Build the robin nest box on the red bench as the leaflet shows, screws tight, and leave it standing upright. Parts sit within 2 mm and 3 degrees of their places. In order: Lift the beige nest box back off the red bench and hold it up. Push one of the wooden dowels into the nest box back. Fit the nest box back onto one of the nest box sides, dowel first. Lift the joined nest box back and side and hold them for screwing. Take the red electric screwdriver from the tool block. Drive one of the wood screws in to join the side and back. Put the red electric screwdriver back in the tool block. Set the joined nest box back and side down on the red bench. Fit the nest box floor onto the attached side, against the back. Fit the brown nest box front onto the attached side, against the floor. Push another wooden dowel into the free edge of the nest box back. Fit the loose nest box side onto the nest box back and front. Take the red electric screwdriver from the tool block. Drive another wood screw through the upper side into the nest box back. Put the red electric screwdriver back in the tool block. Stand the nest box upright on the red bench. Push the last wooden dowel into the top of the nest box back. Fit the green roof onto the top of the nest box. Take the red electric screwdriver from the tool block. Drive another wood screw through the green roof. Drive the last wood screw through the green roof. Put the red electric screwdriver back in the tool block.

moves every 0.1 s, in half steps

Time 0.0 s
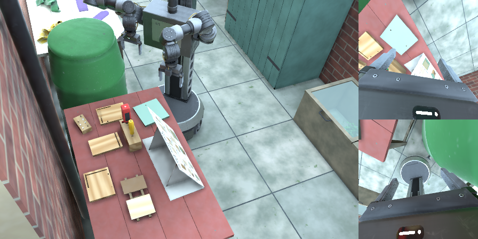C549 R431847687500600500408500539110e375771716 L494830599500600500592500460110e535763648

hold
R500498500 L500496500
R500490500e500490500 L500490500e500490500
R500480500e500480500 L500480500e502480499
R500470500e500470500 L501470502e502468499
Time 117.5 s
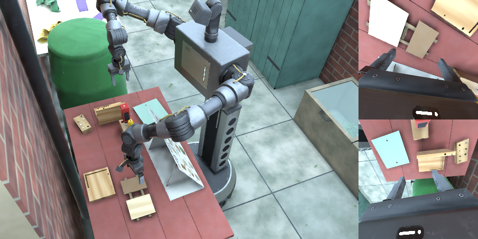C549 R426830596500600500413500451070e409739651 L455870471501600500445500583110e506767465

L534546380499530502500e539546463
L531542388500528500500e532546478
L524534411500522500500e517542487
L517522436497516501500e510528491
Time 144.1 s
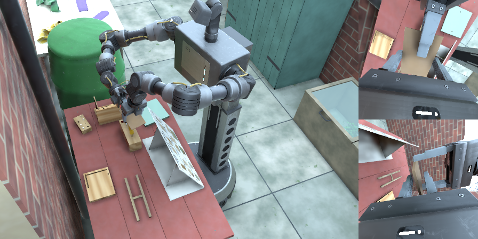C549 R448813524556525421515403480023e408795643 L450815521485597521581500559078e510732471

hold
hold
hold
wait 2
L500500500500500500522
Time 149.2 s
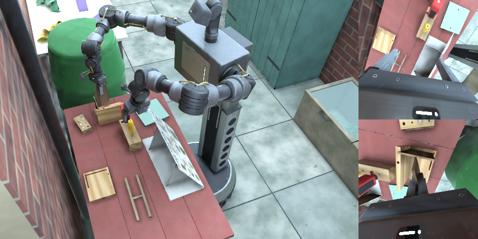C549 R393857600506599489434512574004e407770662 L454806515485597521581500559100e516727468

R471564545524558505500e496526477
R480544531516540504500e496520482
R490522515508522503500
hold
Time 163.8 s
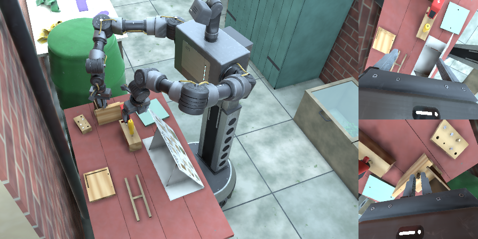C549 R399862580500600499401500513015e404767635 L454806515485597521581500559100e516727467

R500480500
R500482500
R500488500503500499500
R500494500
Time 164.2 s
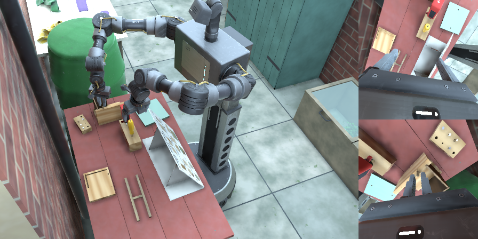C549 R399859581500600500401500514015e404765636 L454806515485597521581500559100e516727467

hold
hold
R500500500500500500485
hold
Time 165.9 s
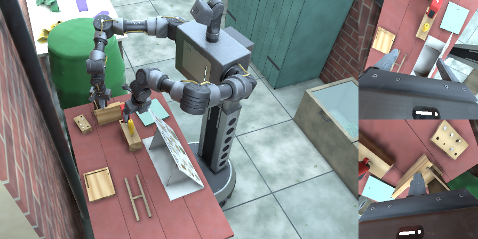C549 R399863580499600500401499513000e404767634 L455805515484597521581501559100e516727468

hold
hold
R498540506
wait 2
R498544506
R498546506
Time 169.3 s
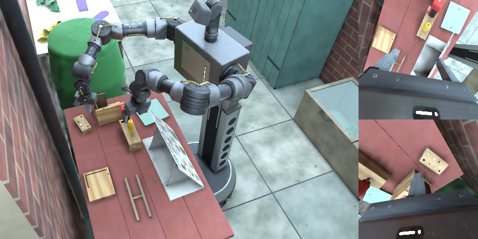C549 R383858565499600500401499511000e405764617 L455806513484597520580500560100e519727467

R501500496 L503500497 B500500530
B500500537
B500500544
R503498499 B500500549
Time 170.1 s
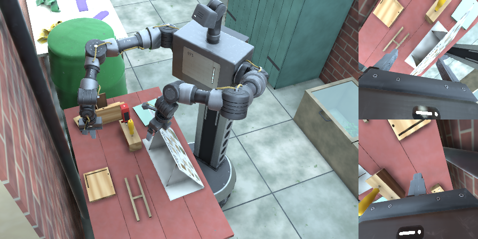C549 R399858517499600499402499482000e405764573 L483806489479597515559500581100e557727463

B500500573
B500500577
B500500581
R503498500 L503500500 B500500580
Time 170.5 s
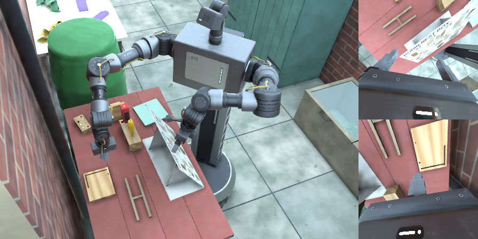C549 R421858484499600499409499460000e413764540 L509806476476597510538500592100e588727468

B500500582
R502500499 B500500583
B500500583
L501498502 B500500582
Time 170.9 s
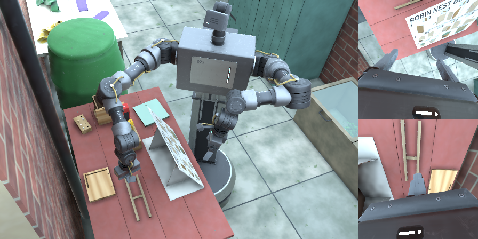C549 R453858455500600499421499438000e432764507 L540806469474597503514500599100e618727481

B500500580
R501498502 B500500577
B500500575
B500500571
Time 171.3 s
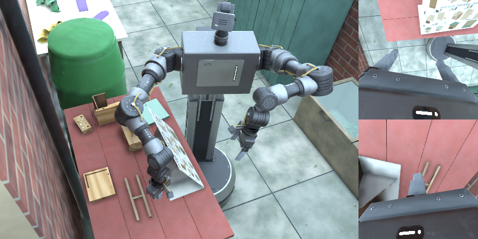C549 R489858436500600499438499421000e456764481 L570806470474597497490500600100e643727501

B500500568
B500500563
R498500502 B500500557
L498500500 B500500550
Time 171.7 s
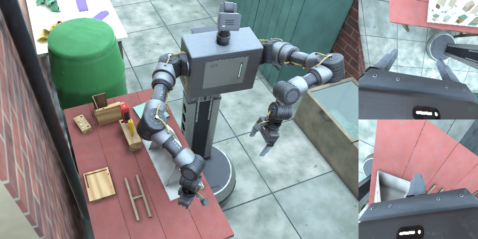C549 R521858427500600499455499411000e479764465 L594806477475597492471500596100e659727520

R496500500 B500500545
B500500538
B500500532
R498500502 B500500524
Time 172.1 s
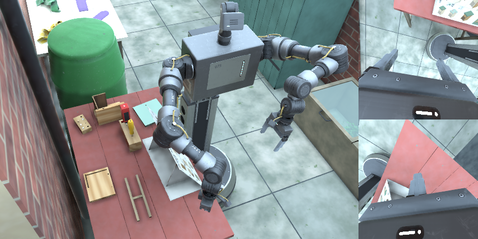C549 R541858424500600499466499406000e495764457 L607806483476597489460500592100e667727534

L498500500 B500500517
R496500499 L496500499 B500500509
R496500499 B502500502
B509500500
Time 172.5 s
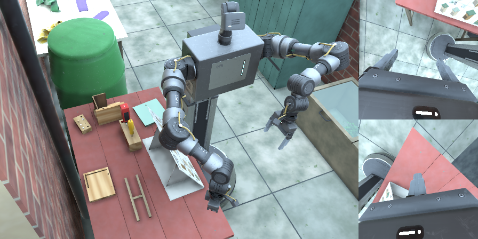C549 R546858424500600499469499405000e500764455 L611806484477597489457500590100e669727537

B520500500
B531500500
B540500500
B548500500
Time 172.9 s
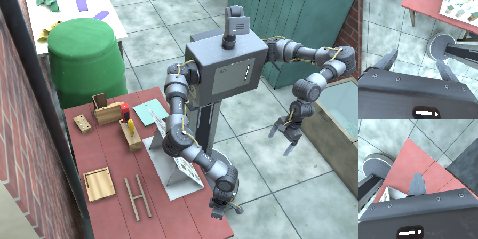C549 R551858413500600499469499405000e505764444 L616805473477597488457501590100e674727526

B554500500
B558500501
B561500501
B561500501
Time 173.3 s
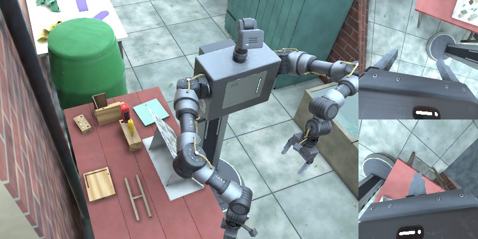C549 R563858390500600499469499405000e516764421 L627806450477597488457500590100e685727503

B559500501
B555500501
B548500501
B540500500
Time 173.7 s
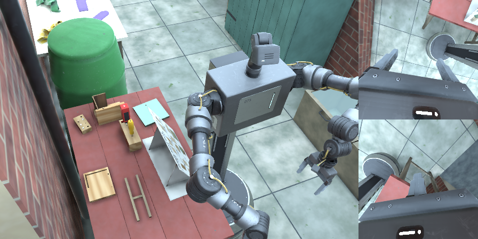C549 R574859367500600499470499405000e527764399 L639806428477597489456500590100e696727482

B531500500
B521500500
B510500500
B502500495
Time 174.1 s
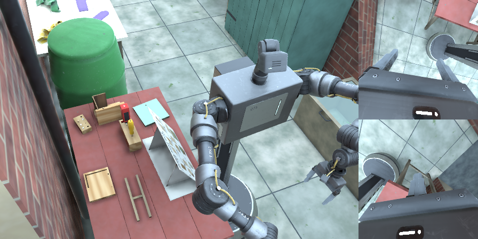C549 R578859359500600499470499405000e531764390 L643806419477597489456500590100e700727473

B499500484
B499500470
R494500499 L494498497 B500500458
B500500447
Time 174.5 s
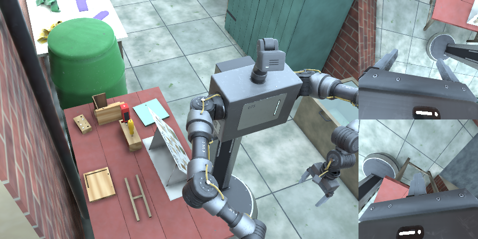C549 R564858361500600499462499407000e520764395 L634806416476597490464500593100e695727464

B500500438
R496500500 B500500432
L498498504 B500500426
R498498504 B500500425
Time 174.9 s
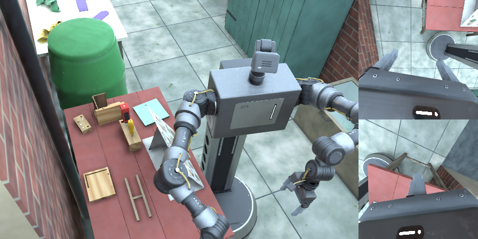C549 R530858367500600499444499417000e494764410 L609806407475597496483500599100e679727442

L498500502 B500500425
B500500428
B500500435
B500500442
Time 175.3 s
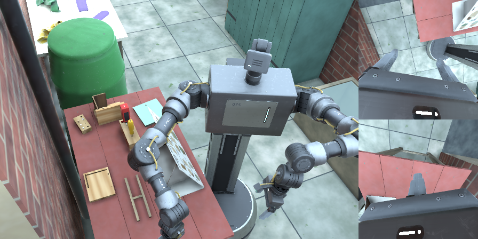C549 R495859382500600499427499431000e470764432 L581806404474597501505500600100e658727423

B500500452
R504498500 B500500463
L504500498 B500500475
L504500498 B500500489
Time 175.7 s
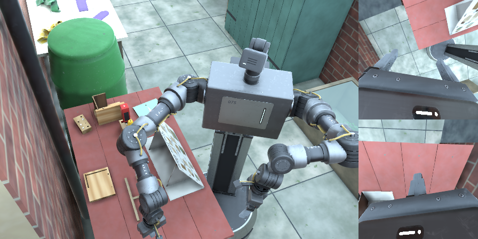C549 R479858394500600499420499440000e459764446 L567806405475597504517500599100e645727415

R505498497 L506500499
R505498497 L506500499
hold
hold
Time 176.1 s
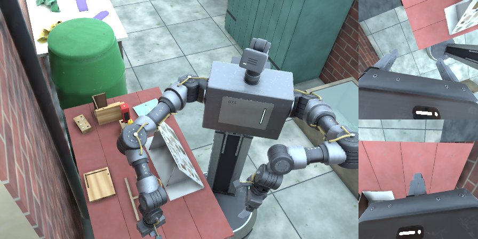C549 R479858394499600499420499441000e459764446 L567806405474597504517500598100e645727414

hold
R486504511500486500540 L503516510507492505460
R470506525501470502540 L510536522515484513460
R446512546504448503540 L519564540526472525460
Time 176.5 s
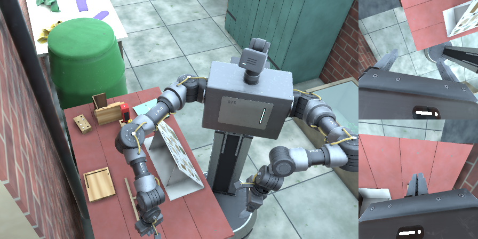C549 R476859396499600499425499433011e457764448 L567809407471595507512496599096e649731413

R429514561504432503540 L524582550534462535460
R417518571505420502540 L528596558541456538468
R414518575505416502540 L527598560541454540500
R414520575505416502500 L527596560542454542500e626654531
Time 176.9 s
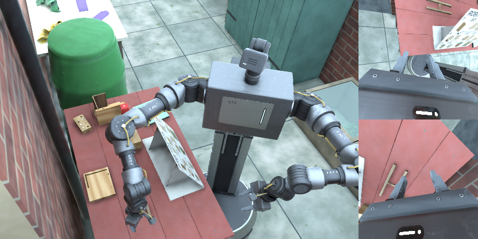C549 R460863409497600502469501405068e446762458 L572827418445581518488471595050e672759411

R413520573504418503500e443506567 L528596558542454542500
R413520573504416503500e442518574 L529596557544452541500
R411520574504416503500e446520577 L531598556544452541500
R411520574505414502500e450518577 L531598556542452542500
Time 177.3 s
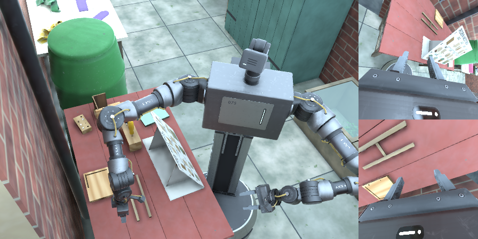C549 R443867424494600502527503404079e434765473 L578846429419556516473439574050e694789424

R413520573504416503500e459514575 L531596552540452541500
R419522577504416505500e460522583 L533598551541452540500e539576568
R428522581504416505500e462522587 L534596548542452542500e532610613
R440530588505416502500 L535598545540452541500
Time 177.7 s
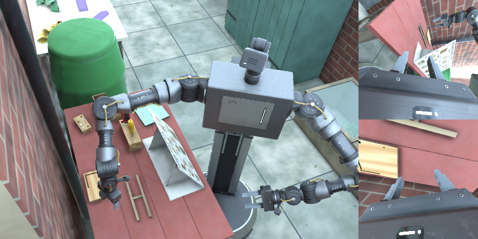C549 R426871439491600501576507435079e426768489 L583864439404530500474414545050e703809441

R454534598505416502500 L542608551545448543500
R467530602504416503500e477516600 L545604552542450542500
R472532604504416503500 L540592545538456537500
R470536603504416503500 L529576537530464530500
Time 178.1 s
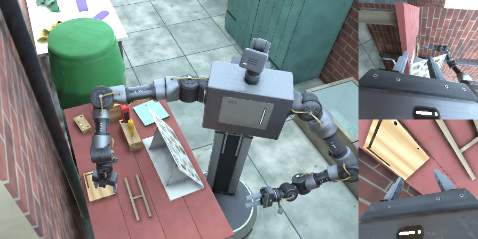C549 R418877460490599499599510489079e421772509 L592885448404506474491401510050e703833468

R471534596504422503500 L518552524521474521500
R478526575504438503500 L508526512510486511500
R488518553503456501500 L504510503504494505500
R494508525500476500500 L501502497
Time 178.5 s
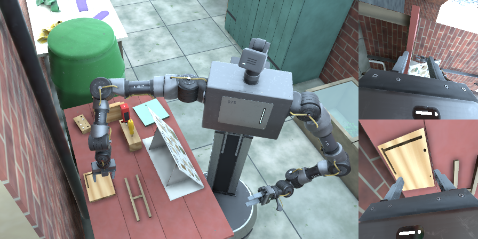C549 R414883476490599496594511533079e420773524 L594892452407500462500400500050e699841479

R497502508500492500500
hold
hold
hold
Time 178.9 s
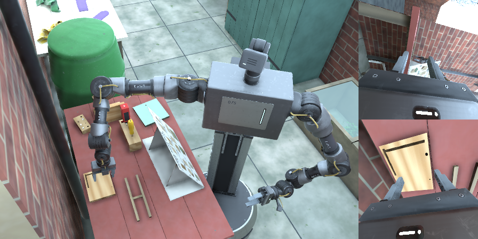C549 R413884477490599496592511537079e420773525 L594892451407500462500400500050e699841479

hold
R499498503
hold
hold
hold
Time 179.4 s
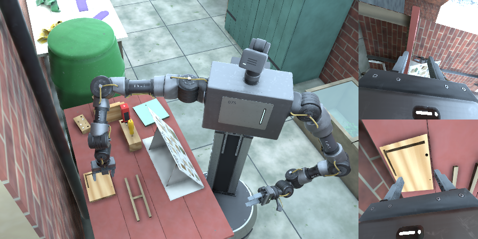C549 R413883477490599496592511537079e420773526 L594892451407500462500400500050e699841479

R502520499500502500500
R504540498
R504540500
R500526500
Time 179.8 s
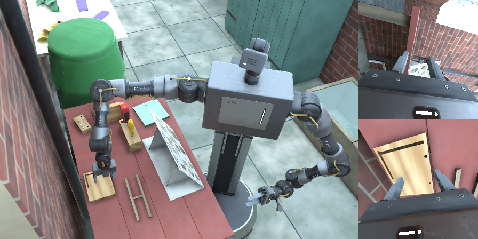C549 R413889477490599496593511536079e420774522 L594892451407500462500400500050e699841479

R500522500e503516492
R501524502
R501524502
R501518497
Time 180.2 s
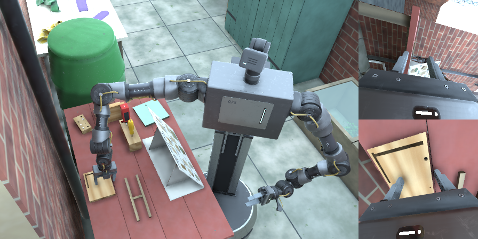C549 R413894477490599496593511536079e420777520 L594892452407500462500400500050e698841479

hold
hold
hold
hold
hold
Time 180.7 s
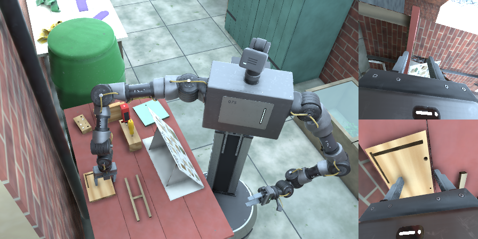C549 R413895477489599496593512536080e420777519 L594892452407500462500400500050e698841479

R499506503
hold
R499510503
R502512495
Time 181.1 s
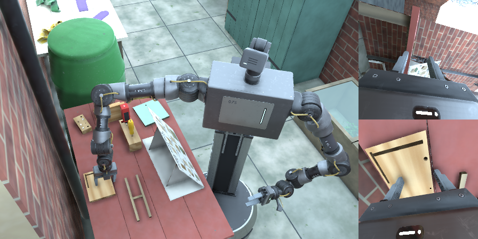C549 R413895477488599495593513536080e420778519 L595892452407500462500400500050e698841479

R506512484
R514514464
R524514440
R532514424
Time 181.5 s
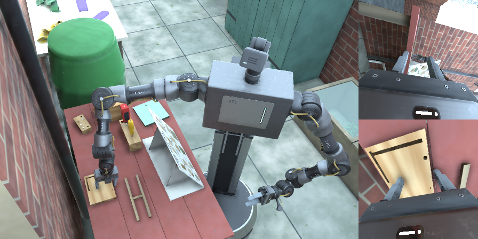C549 R416895470487599495593514535080e421779514 L595892452407500462500400500050e698841479

R536514418
R536514418
R534514419
R534514419
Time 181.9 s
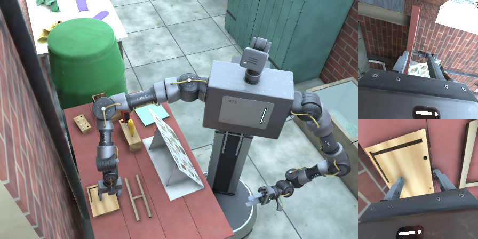C549 R422895455487599495593514535080e423782501 L595892452407500462500400500050e698841479

R536516418
R536516418
R536516418
R534516419
